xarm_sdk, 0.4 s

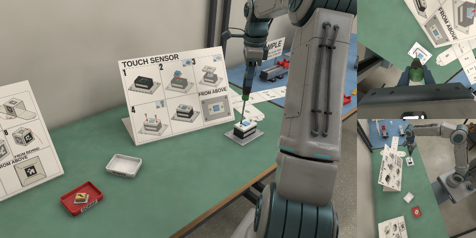R 366 -460 233, -1 0 -100, 51 -86 -1, 31. Base. Camera 29 373 636, 50 -67 -54, -79 -61 2
arm.set_servo_cartesian([366.0, -459.6, 233.0, -179.7, 0.8, 30.4])
arm.set_gripper_position(242)
base.move(0.0, 0.0, 0.0)

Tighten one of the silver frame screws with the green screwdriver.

arm.set_servo_cartesian([365.2, -459.8, 222.1, -179.5, 1.2, 28.5])
arm.set_gripper_position(198)
base.move(0.1, -0.1, 0.0)
